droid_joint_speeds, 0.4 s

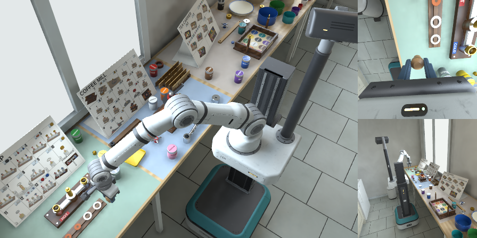R joints 30 50 73 0 57 -29, 637 -328 149, 1 0 -100, -2 -100 0, 30. Torso joints 595. Base. Camera 944 245 1410, -51 -36 -78, -57 82 0

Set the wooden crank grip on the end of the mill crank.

[0.33, -0.32, 0.45, 0.00, -0.13, -0.33, 1.00, 0.000, 0.000, 0.000, 0.000]
